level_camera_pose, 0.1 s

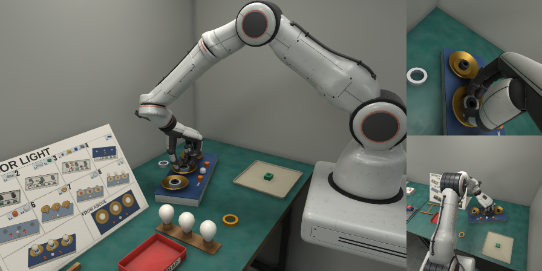R -83 531 1033, -1 100 0, 71 1 70, 30, tips 21 39 176, 33 89 178, 9 92 177, -14 58 88, -30 57 80. Base. Camera 594, 0 37 93, 100 1 0
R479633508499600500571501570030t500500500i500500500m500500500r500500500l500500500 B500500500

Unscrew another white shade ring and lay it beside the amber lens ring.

R479633508500600501536500593015t501505499i500499500m500499500
